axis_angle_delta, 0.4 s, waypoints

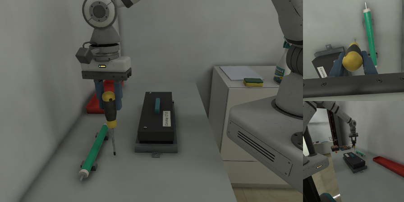R 193 563 173, -3 1 -100, 56 83 -1, 34. Base. Camera -322 661 422, 84 -35 -43, -39 -92 -2

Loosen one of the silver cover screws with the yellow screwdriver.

position: 0.0 0.0 7.8; rotation: -0.69 0.69 -0.21 0.1; gripper: 2.4
base: 0.0 0.0 0.0
